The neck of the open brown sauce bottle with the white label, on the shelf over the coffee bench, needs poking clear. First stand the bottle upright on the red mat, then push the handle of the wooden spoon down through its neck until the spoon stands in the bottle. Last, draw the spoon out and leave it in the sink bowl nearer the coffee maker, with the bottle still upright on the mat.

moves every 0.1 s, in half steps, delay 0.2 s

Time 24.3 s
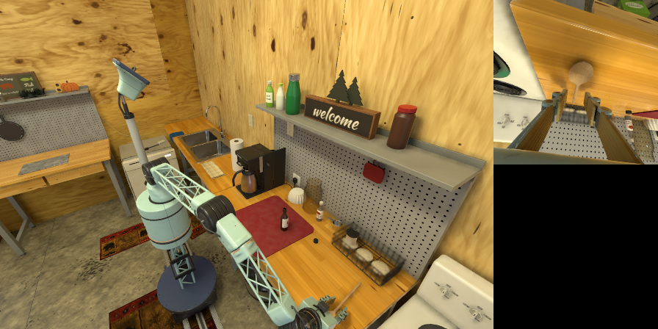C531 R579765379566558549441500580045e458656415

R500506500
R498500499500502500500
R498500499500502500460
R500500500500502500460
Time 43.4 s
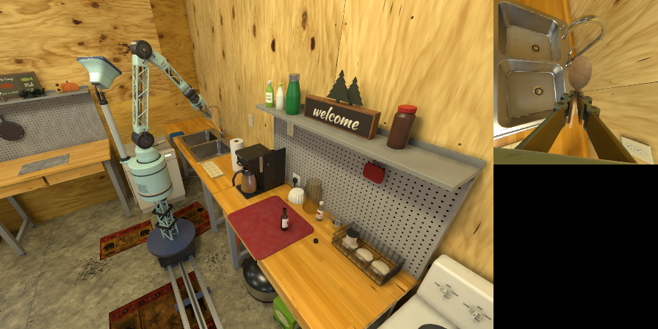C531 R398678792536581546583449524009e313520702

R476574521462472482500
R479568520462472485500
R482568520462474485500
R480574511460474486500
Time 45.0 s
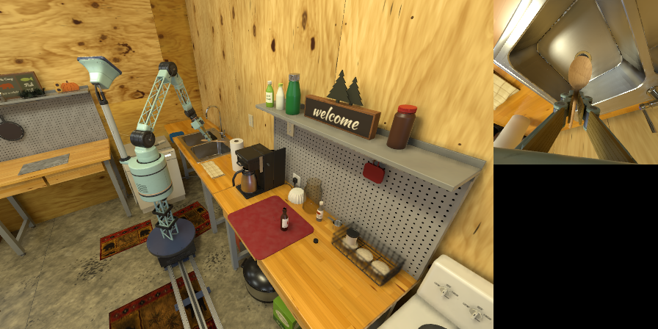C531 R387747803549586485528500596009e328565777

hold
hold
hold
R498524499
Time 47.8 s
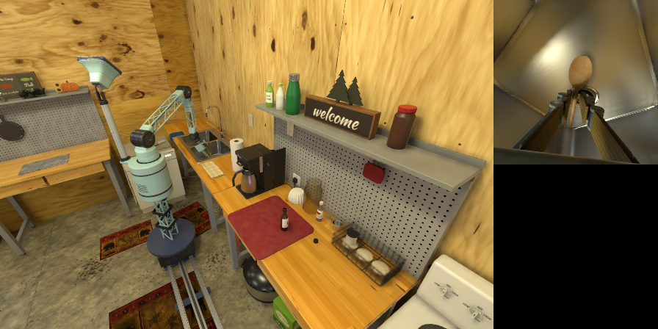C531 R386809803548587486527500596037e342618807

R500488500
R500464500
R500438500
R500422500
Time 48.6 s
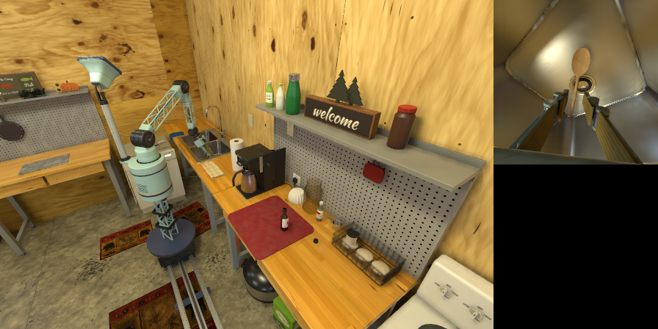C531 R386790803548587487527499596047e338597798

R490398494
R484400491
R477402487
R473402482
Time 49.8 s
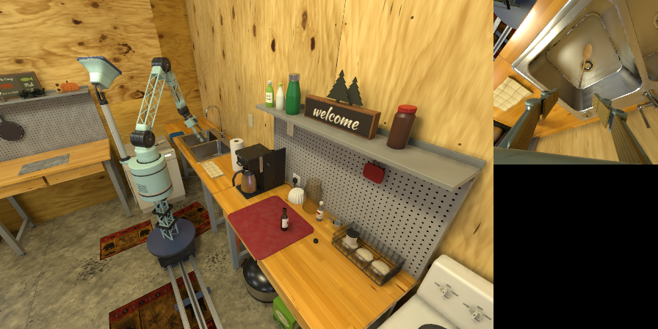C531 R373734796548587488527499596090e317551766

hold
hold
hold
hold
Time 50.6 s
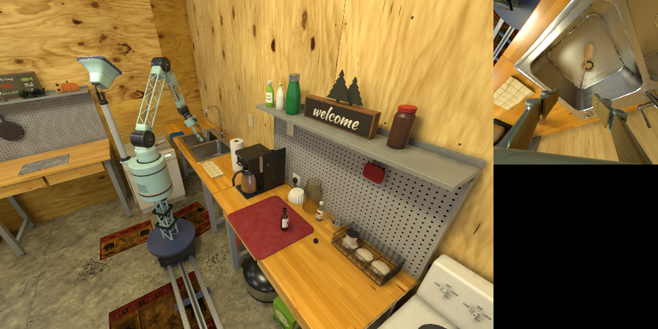C531 R373734796548587486527500596090e317551767

hold
hold
hold
hold
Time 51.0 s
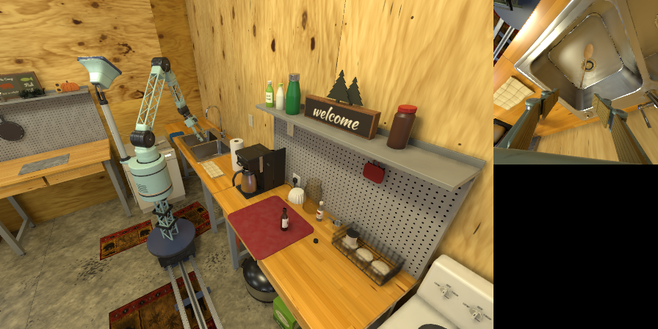C531 R373734796548587486527500596090e317551767

hold
hold
hold
hold
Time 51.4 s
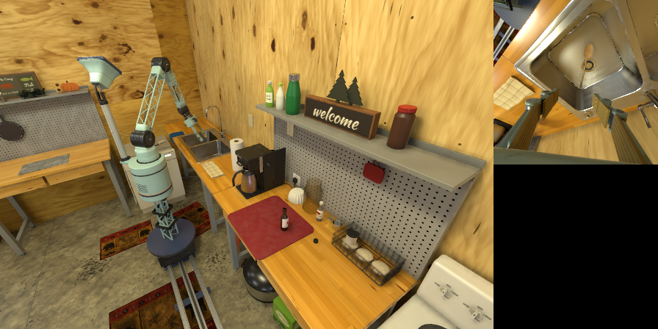C531 R373734796548587486527500596090e317551767

done
